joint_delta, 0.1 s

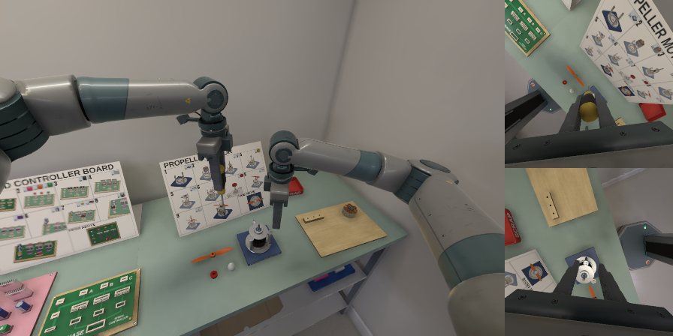R joints 77 40 -74 113 84 -101 3, 550 -185 168, -1 0 -100, -94 35 1, 46. L joints 108 11 -100 85 -72 85 140, 620 -18 288, 0 0 -100, 93 -36 0, 29. Torso joints 775. Base. Camera 143 -19 667, 80 -17 -57, -20 -98 0

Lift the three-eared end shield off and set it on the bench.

R500441491451480505508500 L499542503534492506432490 B500500500
